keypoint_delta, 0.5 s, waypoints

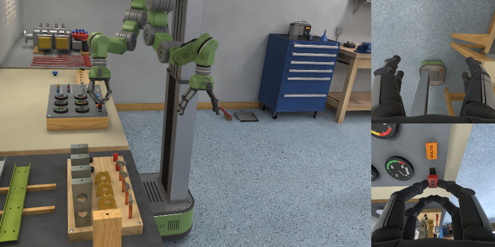R -322 528 1491, 10 94 -33, 96 0 29, 13, tips 19 -14 146, 18 15 145, -18 7 145, -18 -3 145. L 94 479 1341, 0 100 0, -96 0 -27, 126, tips 18 74 147, 18 -74 147, -18 -74 147, -18 74 147. Base. Camera 647, 3 37 93, 100 -9 0

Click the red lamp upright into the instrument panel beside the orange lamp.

R500507501512500505487500497t500515493i500475488m500476486r500524486 L500500501500500499500500499 B501500500
